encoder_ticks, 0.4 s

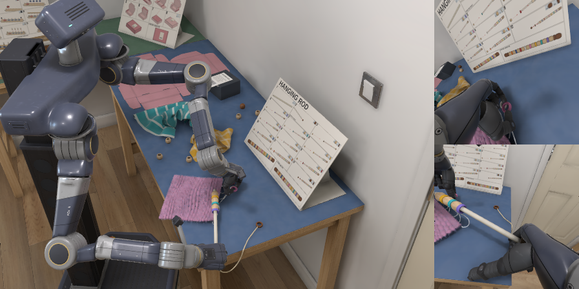R joints 90 38 -85 88 76 -61 -21, 459 -283 779, -4 44 -90, 97 23 7, 36, tips 60 -13 115, 21 42 62, 5 33 87, -10 37 59, -15 24 69. L joints -9 85 -115 64 71 -88 139, 511 -14 805, 0 -7 -100, -52 -85 6, 10, tips 18 -29 107, 18 -63 108, 7 -44 65, -10 -41 58, -21 -41 52. Torso joints 545. Base. Camera 560 -1169 1953, -7 77 -63, 100 7 -2
3075,2482,1082,3046,2916,1355,1808,36,60,-13,115,21,42,62,5,33,87,-10,37,59,-15,24,69,1940,3012,740,2779,2851,1044,3626,10,18,-29,107,18,-63,108,7,-44,65,-10,-41,58,-21,-41,52,545,0,0,2048

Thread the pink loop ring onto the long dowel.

3076,2489,1080,3050,2920,1356,1814,36,60,-13,116,21,42,62,5,33,88,-11,40,57,-13,24,68,2075,3041,775,2936,2861,1165,3704,0,17,-32,105,19,-59,106,7,-44,65,-10,-41,58,-21,-41,52,542,0,0,2048
